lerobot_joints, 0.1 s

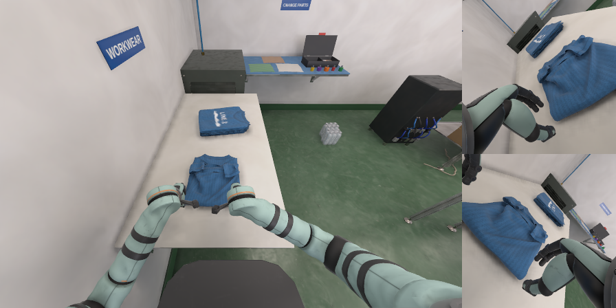R joints 27 15 -53 113 36 -118 101, 377 -18 123, 0 -1 -100, 100 1 0, 38, tips 13 14 104, 18 65 105, 3 65 105. L joints 2 16 -22 126 28 -110 73, 377 189 124, 0 0 -100, -98 -21 0, 38, tips 13 -14 104, 18 -65 106, 3 -65 105. Torso joints 358. Base. Head 0 45. Camera 88 1 689, 69 0 -73, 0 -100 0
{"right_j1.pos": 26.7, "right_j2.pos": 14.8, "right_j3.pos": -52.8, "right_j4.pos": 112.8, "right_j5.pos": 36.5, "right_j6.pos": -118.4, "right_j7.pos": 100.5, "right_grip.pos": 48, "right_thumb_x.pos": 13.0, "right_thumb_y.pos": 13.6, "right_thumb_z.pos": 104.3, "right_index_x.pos": 17.9, "right_index_y.pos": 64.6, "right_index_z.pos": 105.4, "right_middle_x.pos": 3.5, "right_middle_y.pos": 64.7, "right_middle_z.pos": 105.2, "left_j1.pos": 2.4, "left_j2.pos": 15.6, "left_j3.pos": -21.7, "left_j4.pos": 125.6, "left_j5.pos": 28.2, "left_j6.pos": -110.4, "left_j7.pos": 73.1, "left_grip.pos": 48, "left_thumb_x.pos": 12.9, "left_thumb_y.pos": -13.7, "left_thumb_z.pos": 104.4, "left_index_x.pos": 17.9, "left_index_y.pos": -64.7, "left_index_z.pos": 105.6, "left_middle_x.pos": 3.3, "left_middle_y.pos": -64.5, "left_middle_z.pos": 105.0, "t1.pos": 357.6, "forward.pos": 0.0, "left.pos": 0.0, "turn_left.pos": 0.0, "pan.pos": -0.1, "tilt.pos": 44.9}

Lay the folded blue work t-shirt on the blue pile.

{"right_j1.pos": 28.2, "right_j2.pos": 15.9, "right_j3.pos": -53.5, "right_j4.pos": 109.1, "right_j5.pos": 35.2, "right_j6.pos": -113.0, "right_j7.pos": 99.2, "right_grip.pos": 48, "right_thumb_x.pos": 12.9, "right_thumb_y.pos": 13.8, "right_thumb_z.pos": 104.3, "right_index_x.pos": 18.0, "right_index_y.pos": 65.2, "right_index_z.pos": 105.3, "right_middle_x.pos": 3.4, "right_middle_y.pos": 64.6, "right_middle_z.pos": 105.2, "left_j1.pos": 4.0, "left_j2.pos": 16.7, "left_j3.pos": -22.1, "left_j4.pos": 121.5, "left_j5.pos": 27.5, "left_j6.pos": -106.2, "left_j7.pos": 72.3, "left_grip.pos": 47, "left_thumb_x.pos": 12.8, "left_thumb_y.pos": -13.6, "left_thumb_z.pos": 104.4, "left_index_x.pos": 17.9, "left_index_y.pos": -65.3, "left_index_z.pos": 105.3, "left_middle_x.pos": 3.3, "left_middle_y.pos": -64.9, "left_middle_z.pos": 105.1, "t1.pos": 357.5, "forward.pos": 0.0, "left.pos": 0.0, "turn_left.pos": 0.0, "pan.pos": -0.1, "tilt.pos": 44.8}
